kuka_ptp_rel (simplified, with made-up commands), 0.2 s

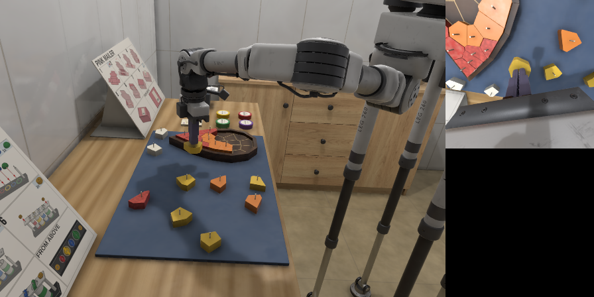R joints -23 108 99 101 74 78 -78, 694 -230 100, -1 0 -100, -5 100 0, 2. Torso joints 644. Base. Camera 967 584 531, -36 -80 -47, -92 39 5

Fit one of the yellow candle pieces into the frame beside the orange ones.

PTP_REL {A1 0.81, A2 -0.44, A3 -2.21, A4 2.68, A5 0.49, A6 1.29, A7 13.88}
GRIP(0.2)
